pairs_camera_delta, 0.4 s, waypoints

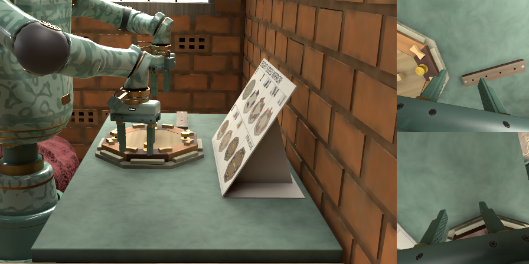R -152 41 1153, -2 95 30, -98 -8 20, 60. L -125 -137 1559, -2 96 29, 48 -24 84, 60. Base. Camera 1284, 2 -96 -29

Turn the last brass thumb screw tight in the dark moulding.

done
